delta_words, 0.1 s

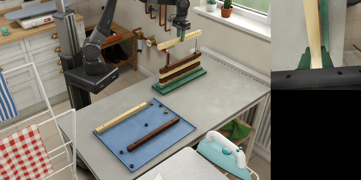R 247 814 1591, 0 100 -5, -60 4 80, 21. Base. Camera 1146, -2 60 80, 100 4 0

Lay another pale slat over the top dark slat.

R right 15 down 6 away 19 tipaway 0 close 21 B500500500
